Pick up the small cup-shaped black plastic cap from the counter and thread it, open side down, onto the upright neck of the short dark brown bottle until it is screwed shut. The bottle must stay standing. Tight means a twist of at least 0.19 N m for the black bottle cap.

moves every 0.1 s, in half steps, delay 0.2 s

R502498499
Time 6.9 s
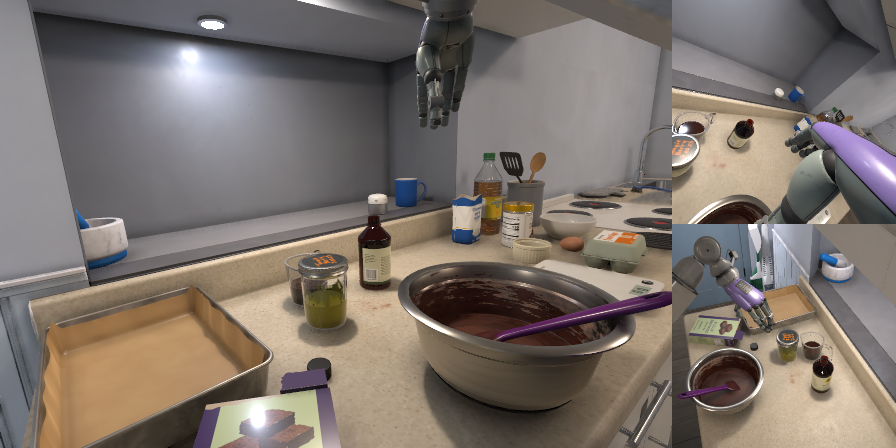C512 R536490381500600500516500599093t515490622i521603619m504605623r487605619l472601598e553453341

hold
Ri501500500r500493502l500498501
Ri502500500m501500500r500464501l501481507
Rm502500500r501442485l504457503
Rm502500500r503438464l509439482
Ri501500500r504460461l509451468
Rr503483471l507473470
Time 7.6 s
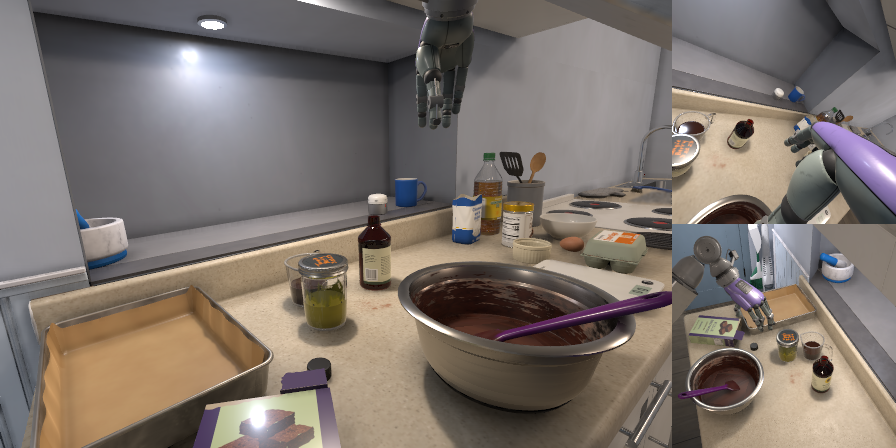C512 R536490381500600500517500599093t515490622i523603619m505605623r487559616l474572605e553453341

Rr501497489l503492483
Rr500499495
R487516491500490500500t500504500i500497501m500496500r500499497l501499497
R463544474500476500500t500507500i500494502m500493500
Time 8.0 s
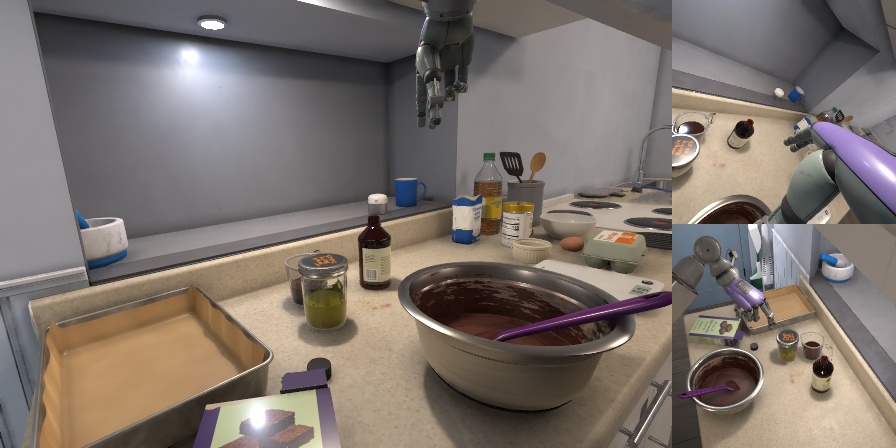C512 R536490381500600500517500599093t515490622i524603619m506605623r491532581l481533573e553453341

R443566461500466500500t500510500i500491503m500490500
R434572456500462500500t500511500i500492502m500489500
R433574457501460502500t500511500i500491502m500489500
R433574455499460503500t500511500i500491501m500489500
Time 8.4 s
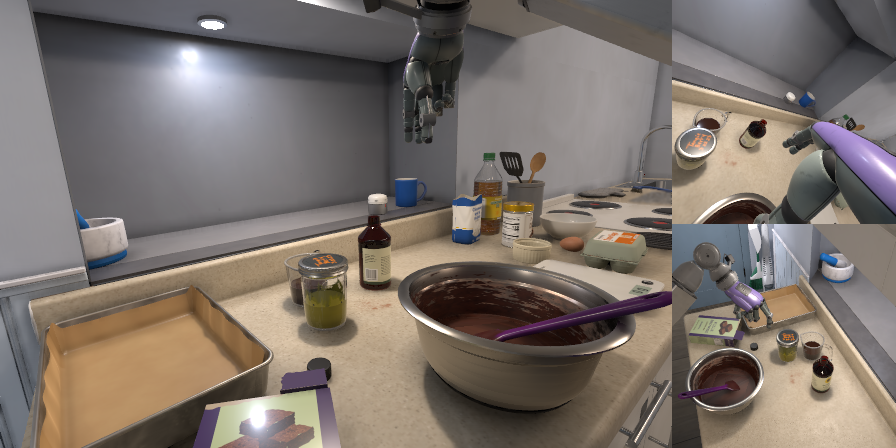C512 R528499376501600500500500600083t515498622i524596621m506597623r491531579l481532571e550463336

R433574455499460503500t500503500i500491501m500495500
R434572456499460503500t500501500m500496500
R435576458498460501500
R438578459498460501500t500501500
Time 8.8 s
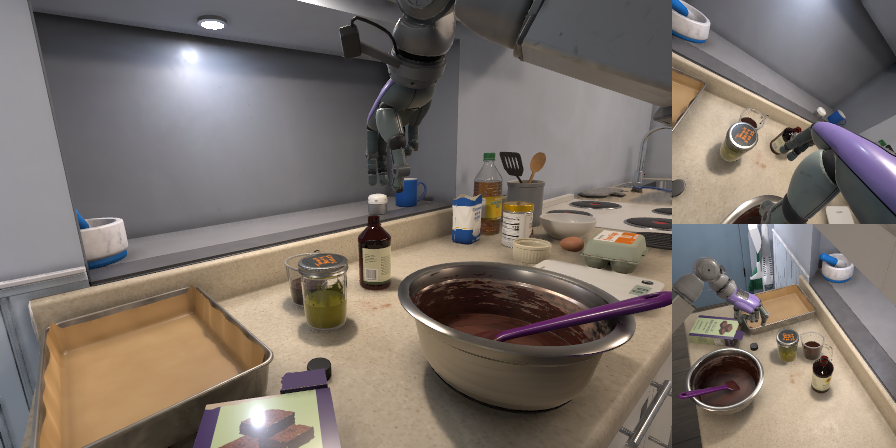C512 R515514368501600500474500596063t515508622i524585623m506586623r491531579l481532571e545475330

R442584464501460502500t500503500
R449592465501460502500t500504500i500498500m500497500r500500499
R454598469499462503500t500513499i499493500m500492499r500499496l501500497
R457598472499462503500t500501500i500501500m500499500r500500499l501500500
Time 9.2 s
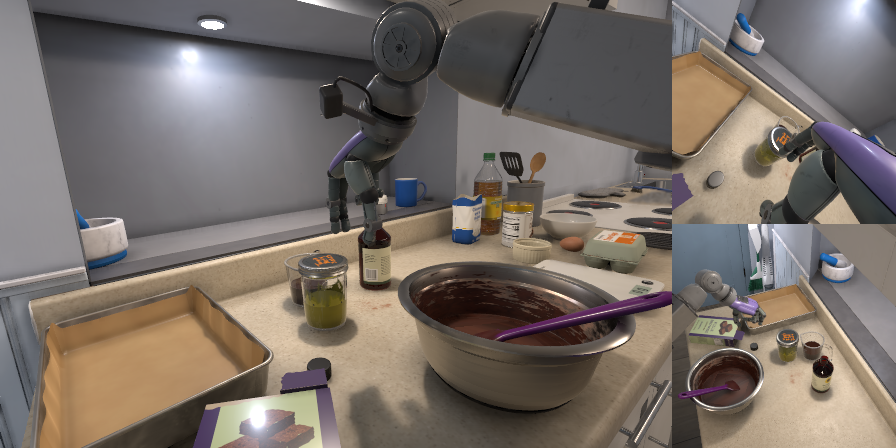C512 R502530360501600501449500586060t515509622i524584623m506584623r491531579l481532571e541489327

R464586475499468503500m500502500
R470570479501474502500
R480548485498482501500i500501500l500501501
R489530492498488501500m500501500
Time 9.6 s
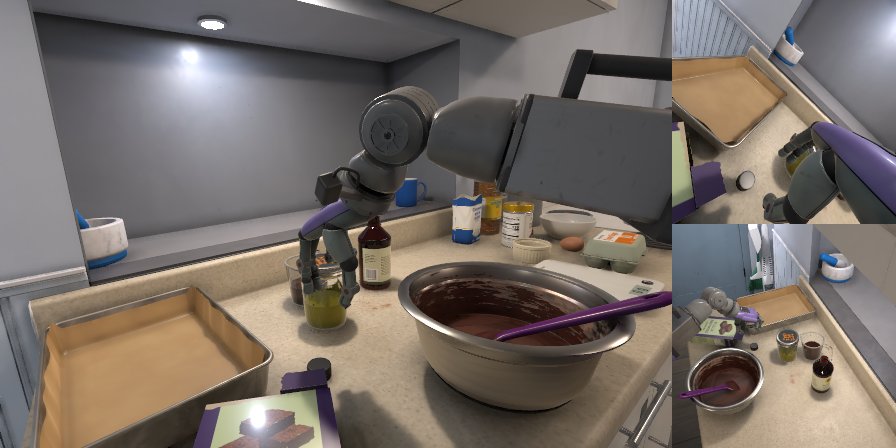C512 R494548355501600500430500572056t515513622i524584623m506582623r491531578l482532570e538504326

R496512497
hold
hold
hold
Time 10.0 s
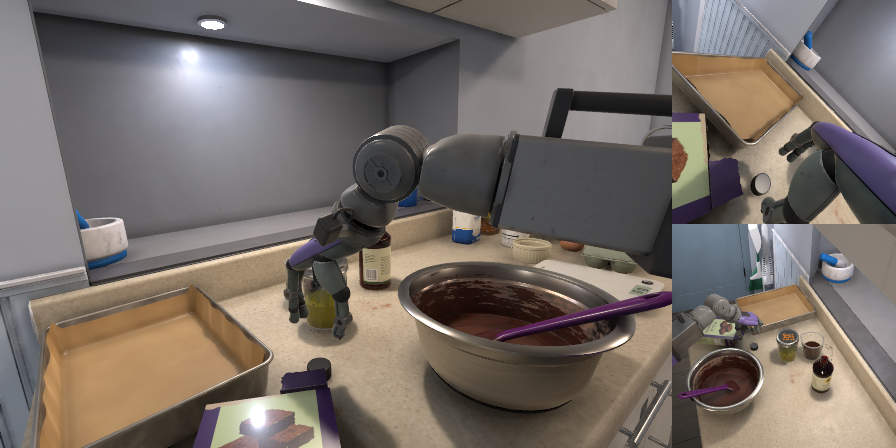C512 R492554353500600500425500567058t515511622i524584623m506584623r491531578l481532570e538507327

hold
hold
R503498501
R504498500
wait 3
R500526509t500503500m500498500
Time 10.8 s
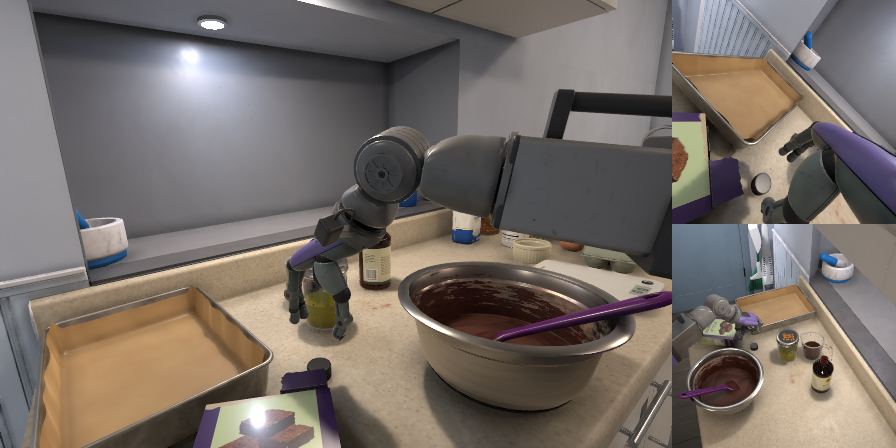C512 R492554353500600500425500567058t515511622i524584623m506584623r491531578l481532570e538507327

R500554518t500506500i500497500m500495500
R499574521t500505500
R501572515m500495500
R502558508i500498500m500496500
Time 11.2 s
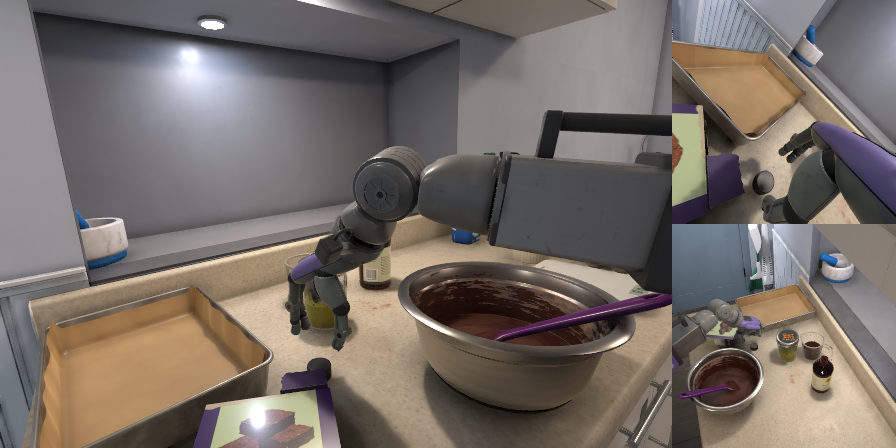C512 R491562356500600500425501567051t515515622i524582623m506580623r491531578l481532570e537514329

R504542503t500501500i500498500
R502526499t500501500i500498500
R502516499t500502500i500497500
hold
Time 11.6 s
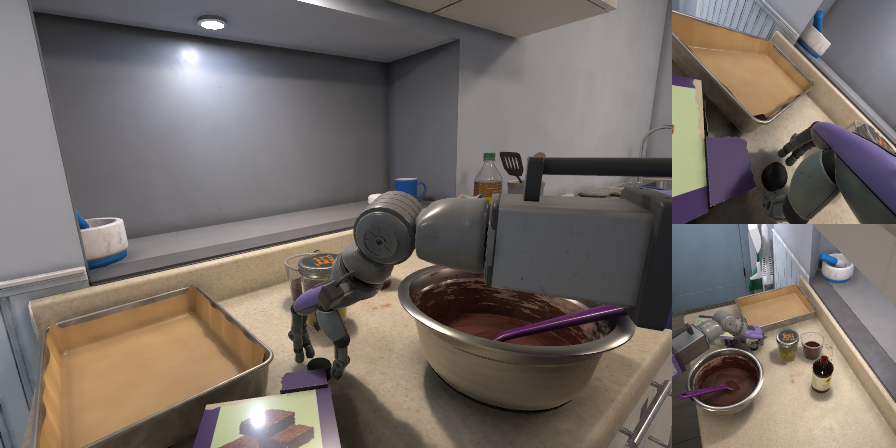C512 R491572357500600500425500567046t515517622i524580623m506576623r491531578l481532570e537522330

Ri500498500
Rt500503499m500498500
Rt500501500i500499500m501500500
Ri500499500
Rt499502500i500495500m500497500
Rt499505500i500493500m500495500
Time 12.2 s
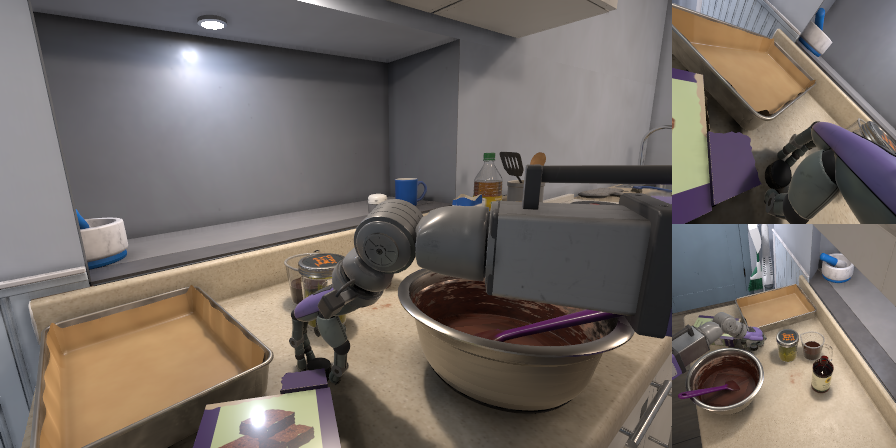C512 R491573357500600500425500567042t516519622i523577623m507575623r491531578l481532570e537523330

Ri500493500
Rt500504500i500492500m500495500
Rt500504500i500493500m500495500
Rt500499500i500495500m500495500
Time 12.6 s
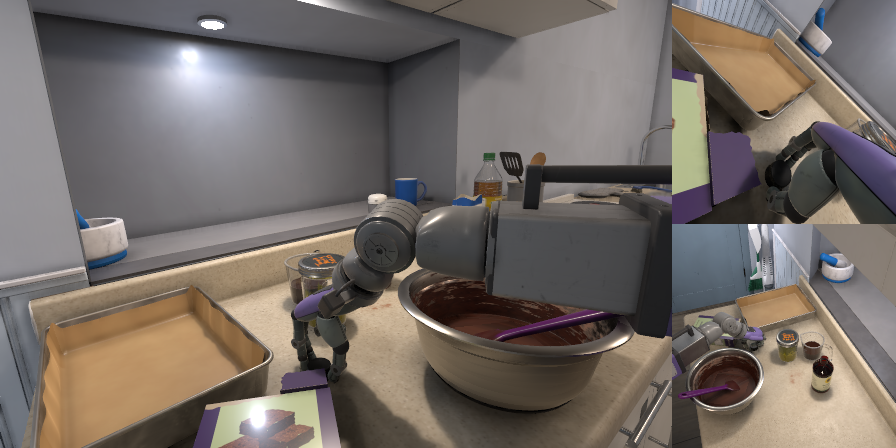C512 R491573357500600500425500567031t515524622i524569623m507570623r491531578l481532570e537523330

Ri500498500m500495500
Rm500495500
Rm500495500
Rt501509498i499494499m500498499l501500500
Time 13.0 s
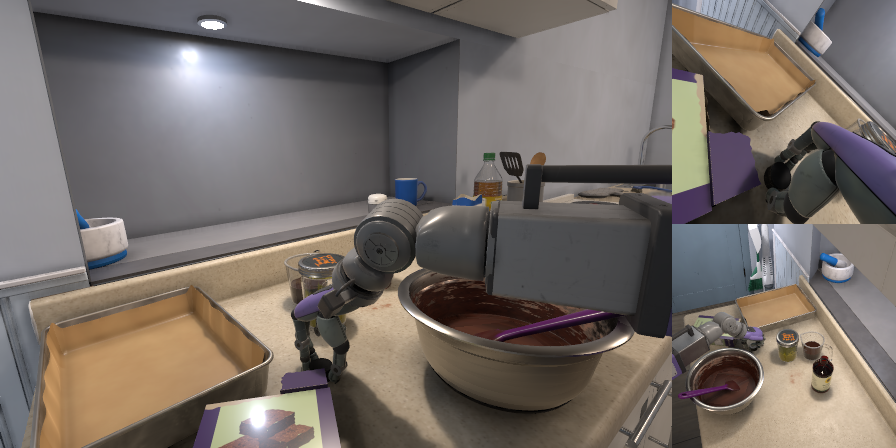C512 R491573357500600500425500567029t514521622i524566623m507565623r491531578l481532570e537523330

Rt501516496i499490498m499496497r500499496l501499497
Rt501517496m499496497l502499496
Rm500494497r500499496
Rm500494498r500499496l502500496
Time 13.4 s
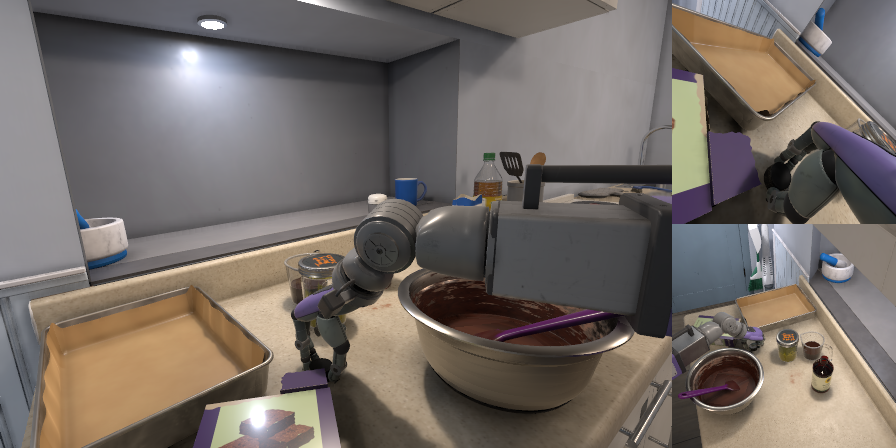C512 R491573357500600500425500567027t514523622i524565623m506564622r491531576l482532568e537523330

Rr500499496l501500496
Rt503515496r500499496
Ri498491498r500499496l501499496
Rt503516496r500499496l501500496
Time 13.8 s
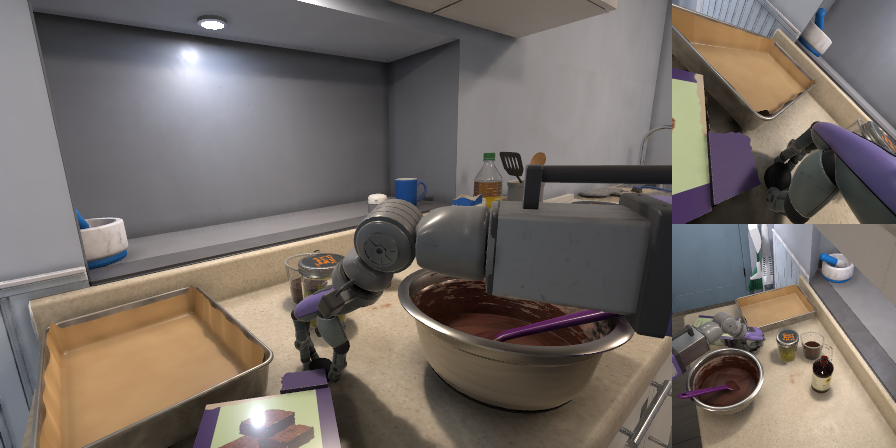C512 R491573357500600500425500567026t514523622i524565623m506564622r492530571l483531562e537523330

R503488501i498490498m500493498r500499496
R503472501t502517496r500499496l500500497
R503438501r500500496
R504410503t502518495r500500496
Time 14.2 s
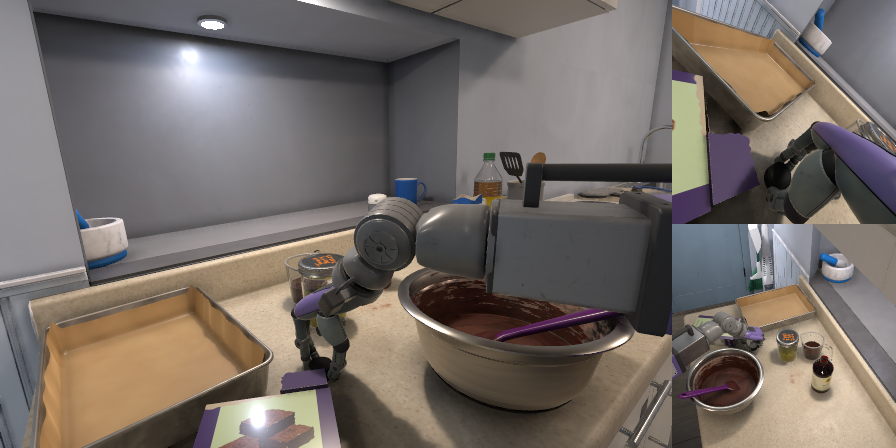C512 R491571357500600500425500567026t515523622i524564623m506564623r492528568l483531558e538521330

R504394509t502519495
R508392516t502521494i499490498m499493497r500500497
R508392521i499489498
R511398523500498500500
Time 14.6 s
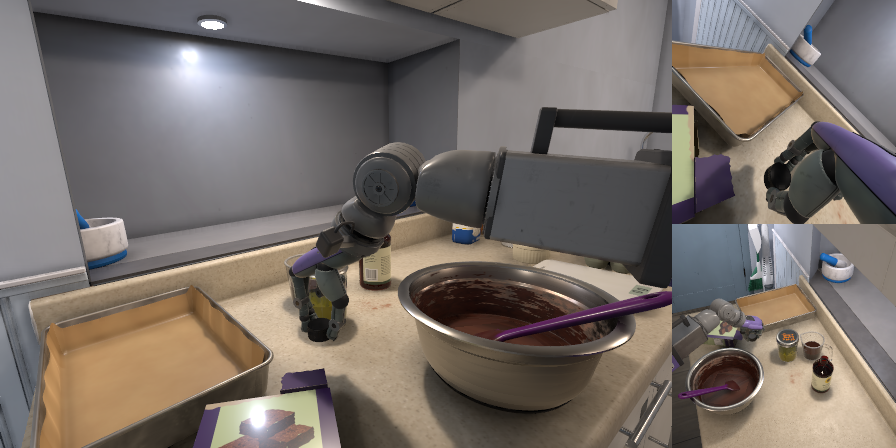C512 R492552358500600500425500567026t514523622i524564623m506563623r492528565l483531557e538506331

R516406537
R523420556
R530448576
R536470592
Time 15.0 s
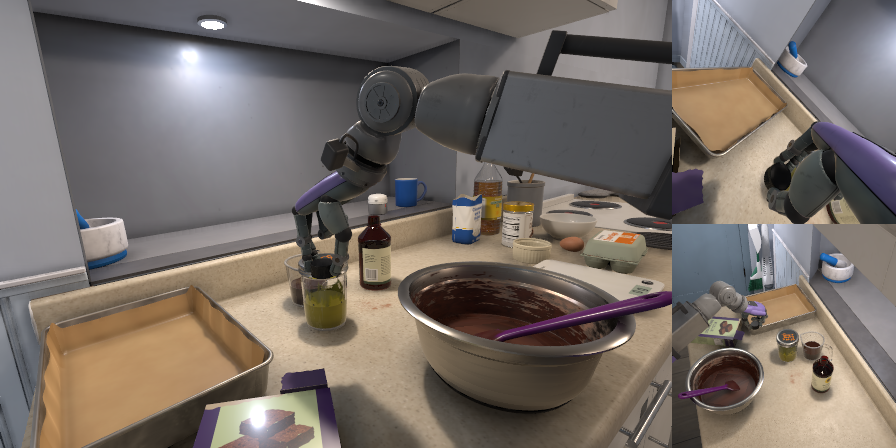C512 R495534365500600500425500566026t514523622i524563623m506563622r492528564l483531557e539490338

R540482601
R540486601
R542488600
R540486601
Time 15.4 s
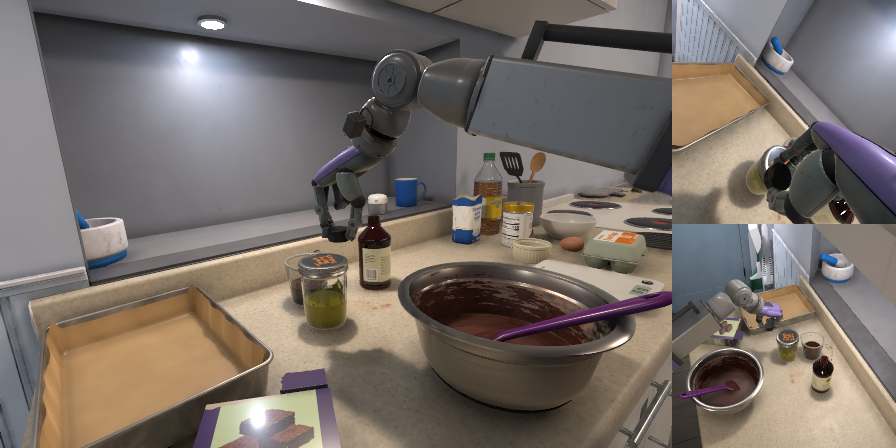C512 R503529387500600499425500566026t514523622i524563623m506563622r492528564l483531557e544486354

R539486599
R539486599
R541488598
R541490598
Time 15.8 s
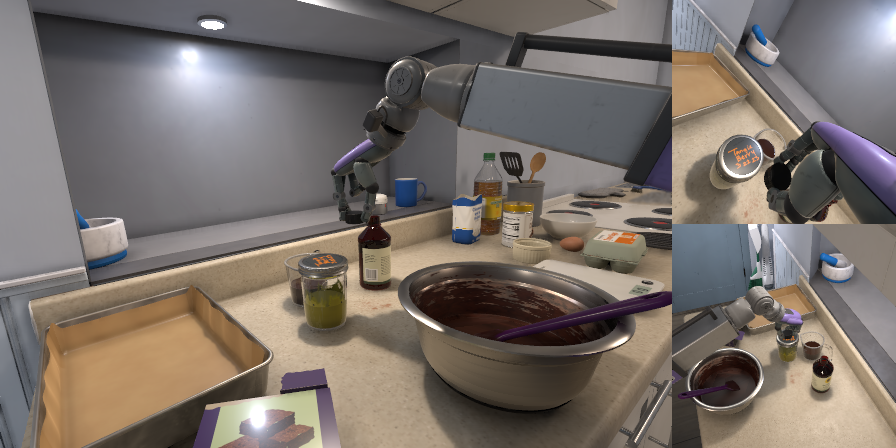C512 R509527404500600499425501566026t514523622i524563623m506563622r492528564l483531557e550484372

R539496599
R538504597
R535508585
R529508564
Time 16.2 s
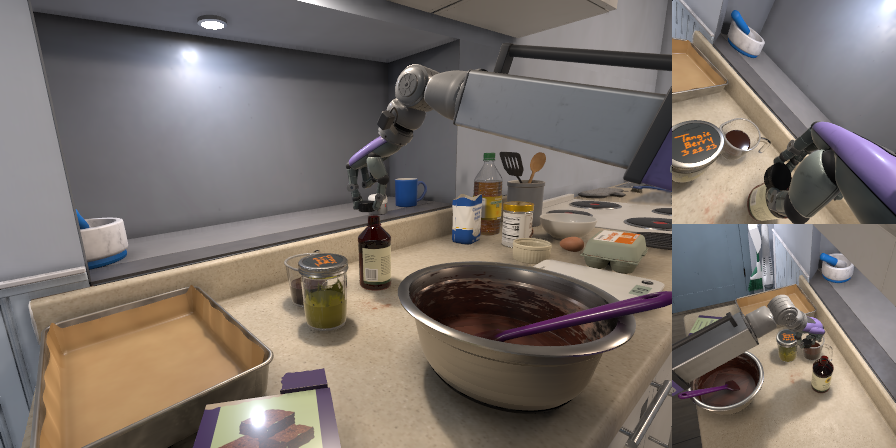C512 R516526424500600499425501566026t514523622i524563623m506563622r492528564l483531557e555483389

R520506541
R512502525
R505500511
R504498503
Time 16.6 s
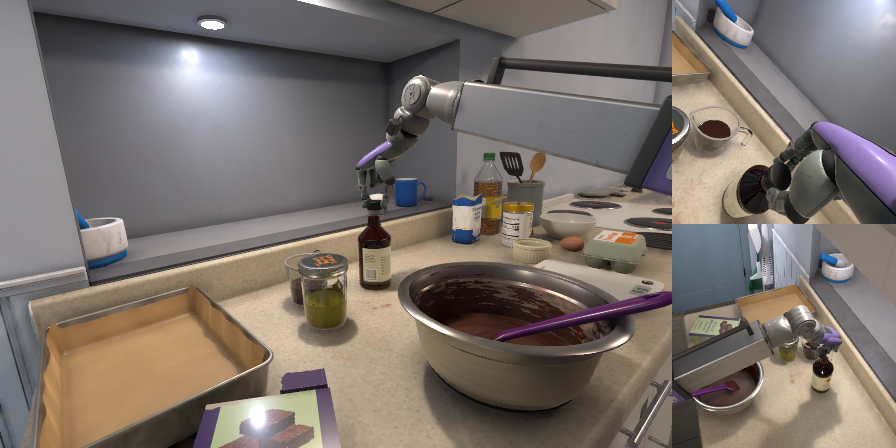C512 R520528434500600499425500566026t514523622i524563623m506563622r492528564l483531557e558484398

hold
Rt504521494
hold
hold
hold
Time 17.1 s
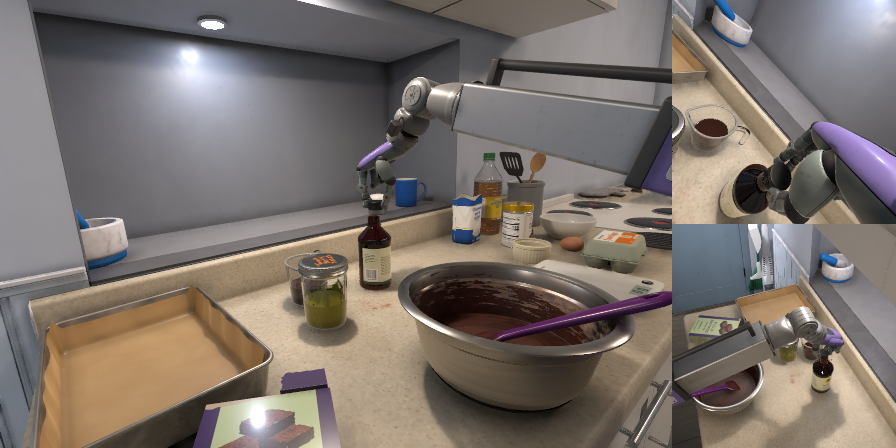C512 R521528434500600500425500566026t514523622i524563623m506563622r492528564l483531557e558484399

R501496497
Ri497489497m501494498
hold
R503498496
hold
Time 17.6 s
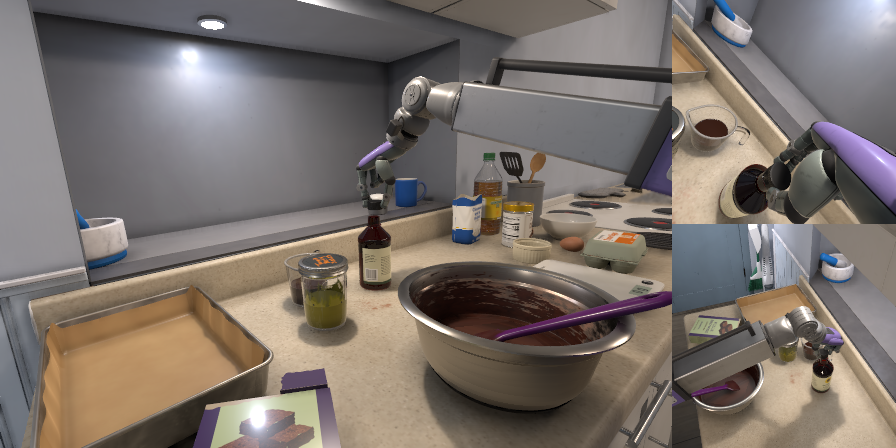C512 R520528434500600500425500566026t515523622i524564623m506563623r492528564l483531557e558484399

hold
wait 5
R500512504500504500500
R498522510500506500500
R497524508500498500500
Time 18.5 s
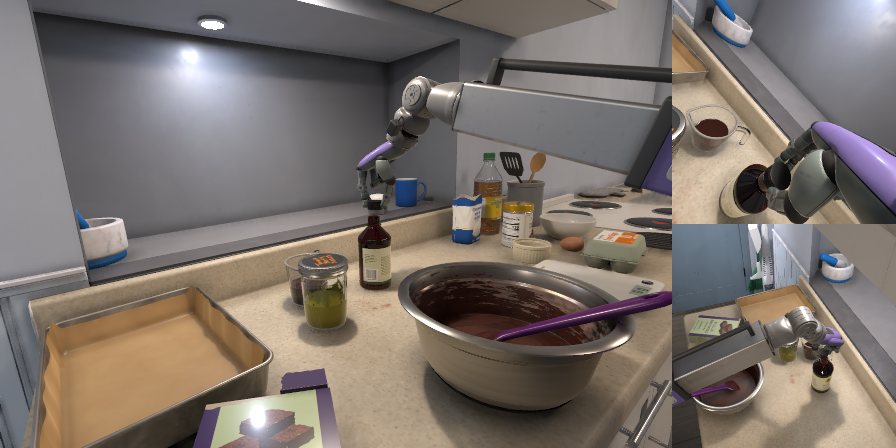C512 R521528434500600500425500566026t515523622i523564623m507564623r492528564l483531557e558485399

R499514503501488502500
R502508499501474502500
R502504499500464500500
R501502497500458500500
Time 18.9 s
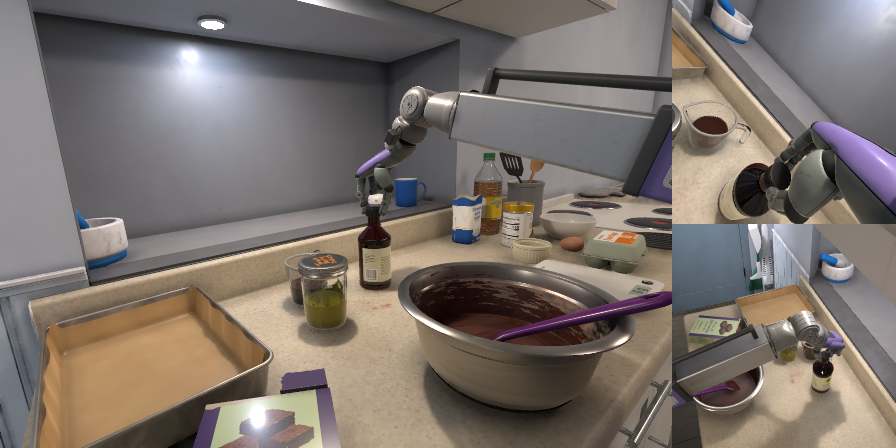C512 R520532436500600500423500563026t515523622i523564623m507564623r492528564l483531557e558488401

R499502498500456500500
R501500497500458500500
R501498497500458500500
R501498497500458500500t501521493
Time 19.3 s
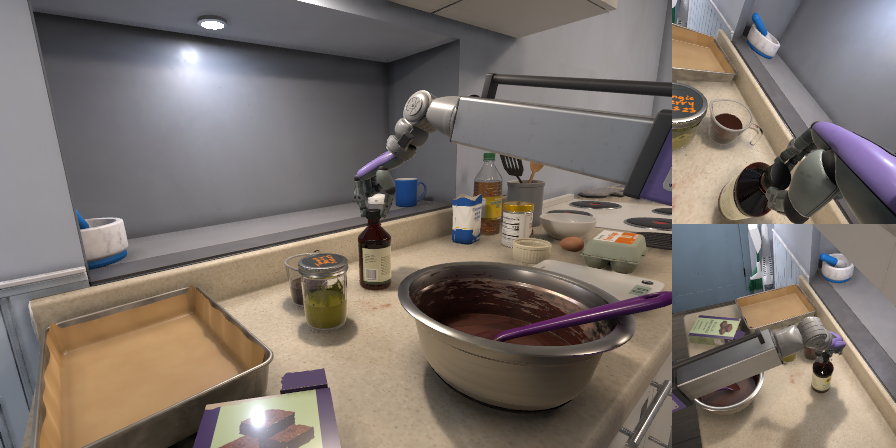C512 R520533436500600500408500539026t515523622i523564623m507564623r492528564l483531557e560489408

R501498497500456500500
R501498497498456501500
R503498496498460501500
R502500499500474500500
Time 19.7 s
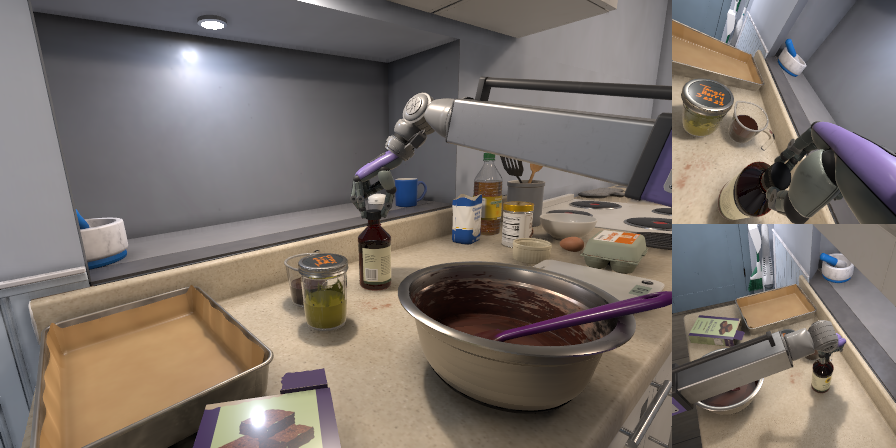C512 R519534435500600501401500511026t514524622i523565623m507564623r492528564l483531557e560489415

hold
R501498497t503520494m499492497
R503496496498500501500
hold
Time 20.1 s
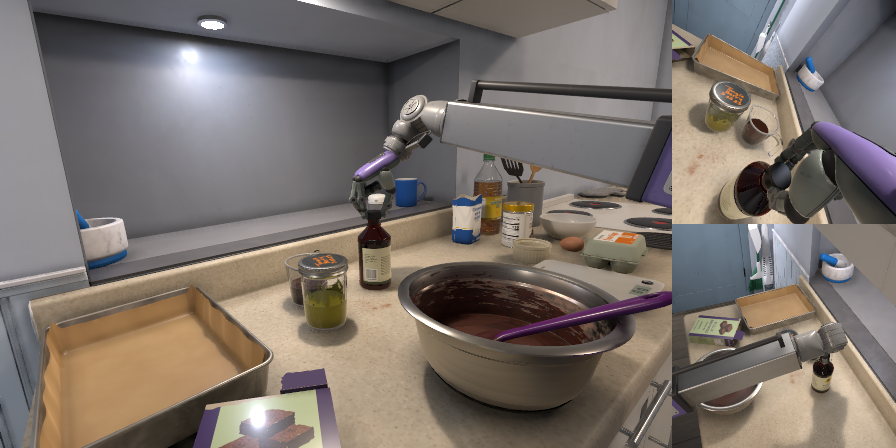C512 R519534435500600500400500496026t514524622i523565623m507564623r492528564l483531557e560489418

R502498499
R502502499t503526491i498484496m499488495
R502506499t504528490i498483496
R501510497m500487495
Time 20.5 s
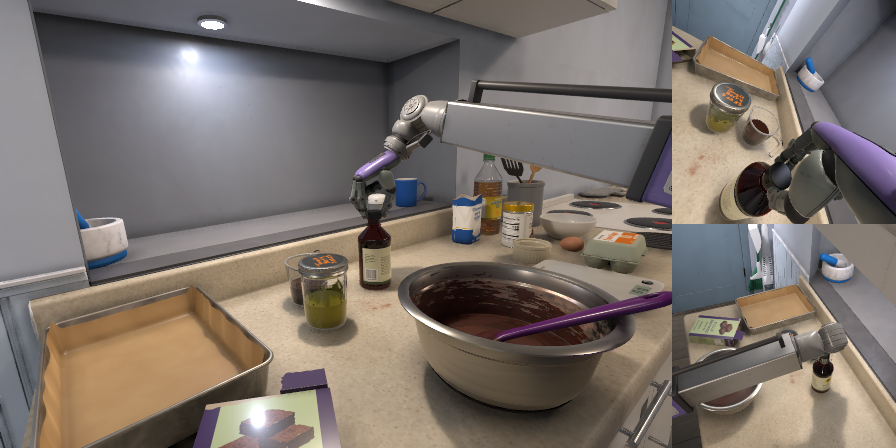C512 R519534435500600500400500495026t514524622i523565623m506564623r492528564l483531557e560489419

R501512497
R502512499500510500500
R503510501500528500500
R503510501500552500500
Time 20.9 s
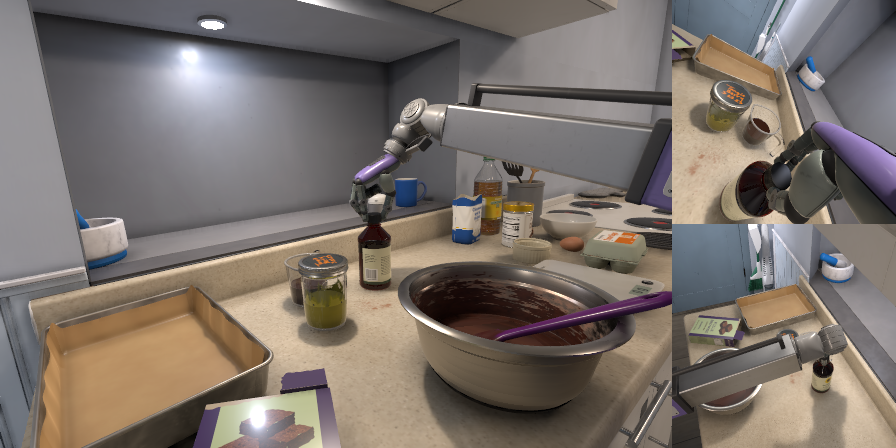C512 R519535435500600500400500496025t514523622i524563623m507563623r492528564l483531557e560490418

R504510500502574499500
R505510502502590499500
R505510502500596500500
R507510501500596500500
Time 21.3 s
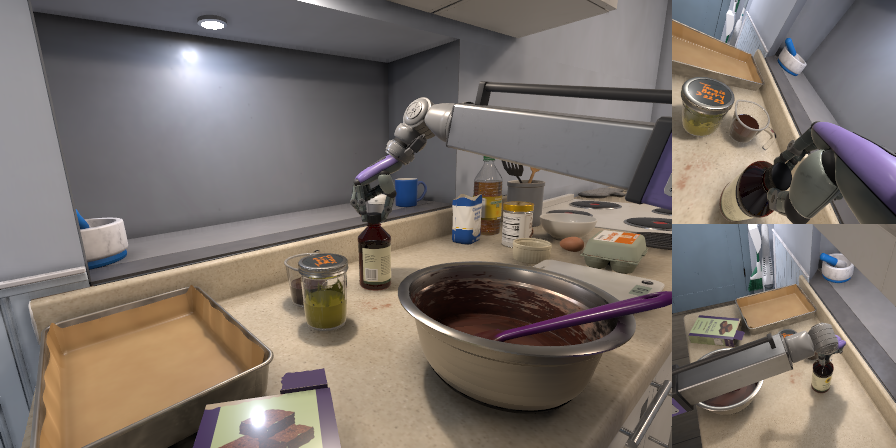C512 R519536435500600500406500533025t513523622i524563623m507563623r492528564l483531557e560491407

R506510499502596499500
R506510499502598499500t507529489m499489495
R506510499502598499500
R506510499501598497500
